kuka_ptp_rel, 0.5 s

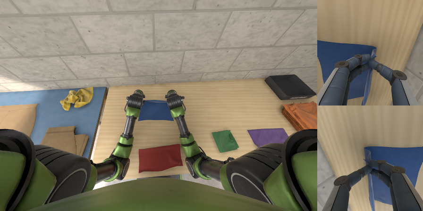R joints -20 2 115 -20 -62 -159, 571 -90 81, 32 0 -95, -95 1 -32, 0, tips 0 -5 141, 12 7 144, -12 6 144. L joints -14 1 117 -16 -61 -162, 573 135 81, 32 0 -95, 95 5 32, 0, tips 0 6 142, 12 -7 144, -12 -7 144. Torso joints 580. Base. Head 0 58. Camera 102 0 771, 53 0 -85, 0 -100 0

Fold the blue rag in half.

R: PTP_REL {A1 -4.89, A2 -10.85, A3 4.36, A4 -11.19, A5 10.33, A6 11.26}
L: PTP_REL {A1 -3.34, A2 -11.53, A3 4.66, A4 -9.11, A5 12.07, A6 8.98}
